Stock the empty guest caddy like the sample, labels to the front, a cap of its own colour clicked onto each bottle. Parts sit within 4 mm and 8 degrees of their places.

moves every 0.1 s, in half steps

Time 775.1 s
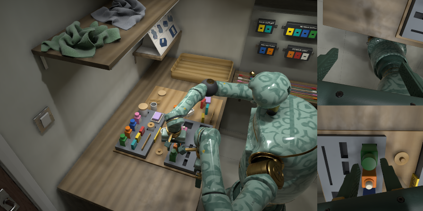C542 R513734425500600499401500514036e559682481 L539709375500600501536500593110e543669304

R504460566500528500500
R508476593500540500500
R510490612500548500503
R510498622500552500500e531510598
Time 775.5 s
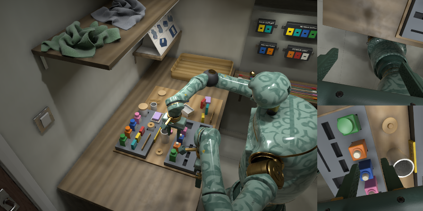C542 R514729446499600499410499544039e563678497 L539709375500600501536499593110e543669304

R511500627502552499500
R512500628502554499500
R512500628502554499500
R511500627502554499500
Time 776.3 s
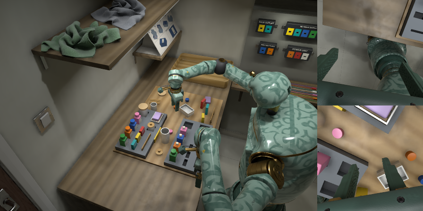C542 R518731501499600499470501595044e583682529 L539709375500600501536499593110e543669304

R511556624502552499500
R509574615502548499500e535552531
R509580602503544500500
R507568576503532500500
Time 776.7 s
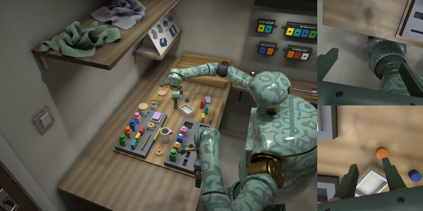C542 R519747524500600500504500600044e590691536 L539709375500600501536500593110e543669304

R504548548501520502500
R502524522501510502500
R502506506
hold
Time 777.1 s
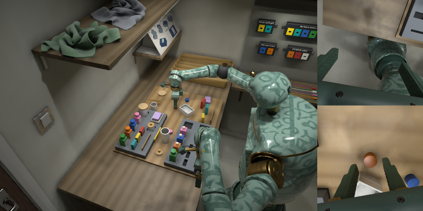C542 R520752529500600500511500599044e592695537 L539709375500600501536500593110e543669304

hold
hold
hold
R499498498
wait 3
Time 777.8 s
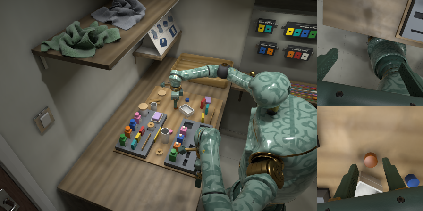C542 R519751529500600500510500599044e592695537 L539709375500600501536500593110e543669304

R502510499
R502522499
R500528500
R500528500
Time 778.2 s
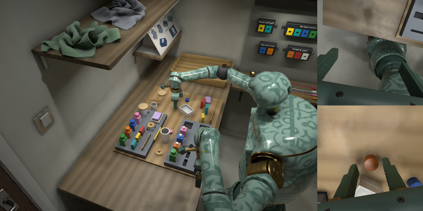C542 R519755529500600500510500599044e591697537 L539709375500600501536500593110e543669304

R502522499500498500500
R502514499
R502508499
R500504500500500500473
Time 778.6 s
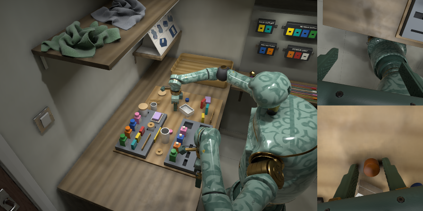C542 R519759528500600500510500600044e591699536 L539709375500600501536500593110e543669304

hold
hold
hold
R503496500
R503478500
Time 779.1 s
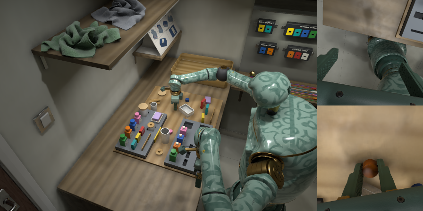C542 R519759528500600500509500600026e591699536 L539709375500600501536500593110e543669304

R500456497
R499428483
R498406466
R497400438500502500500
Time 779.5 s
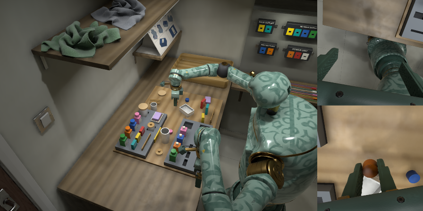C542 R519748526500600500509500600026e591691537 L539709375500600500536500593110e543669304

R497408413
R498434394
R499462386
R498484382
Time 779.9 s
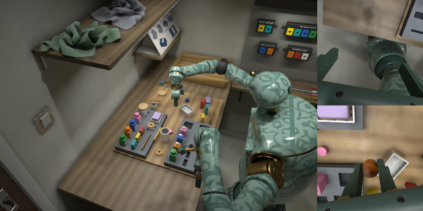C542 R519731507500600501510499599026e585684532 L539709375500600500536500593110e543669304

R497494380498500501500
R498500382
R498500382
R498498382
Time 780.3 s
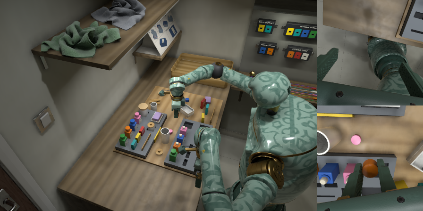C542 R519730478500600500510500599026e576684522 L539709375500600500536500593110e543669304

R497498380
R498500382e453512428
R498500384
R498506394
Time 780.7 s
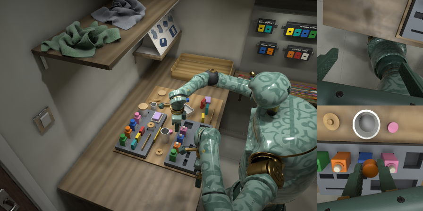C542 R518730453500600500510499599026e566686506 L539709375500600500536500593110e543669304

R499512409
R502518432
R501518456
R500510480
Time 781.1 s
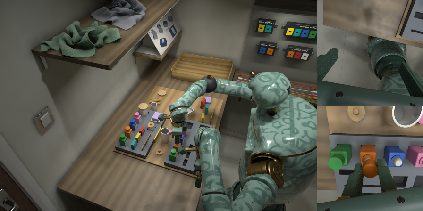C542 R518734437500600500510500599026e561688495 L539709375500600501536500593110e543669304

hold
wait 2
R502500499
hold
R501500502
